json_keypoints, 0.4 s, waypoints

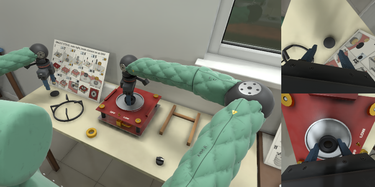R 642 219 109, 0 0 -100, -86 -52 0, 60. L 447 685 89, 0 0 -100, 77 64 0, 71. Base. Camera 121 -279 731, 60 49 -63, 64 -76 2
{"right": {"points": [642.8, 219.0, 229.4, 676.5, 239.9, 109.3, 608.3, 198.8, 109.4]}, "left": {"points": [447.8, 685.0, 209.5, 482.4, 714.5, 89.4, 412.3, 655.9, 89.6]}, "base": [0.0, 0.0, 0.000]}

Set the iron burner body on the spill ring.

{"right": {"points": [642.8, 219.5, 228.8, 684.1, 245.0, 108.7, 600.5, 194.6, 108.9]}, "left": {"points": [447.8, 685.1, 209.3, 482.5, 714.6, 89.3, 412.4, 656.0, 89.4]}, "base": [0.0, 0.1, 0.000]}
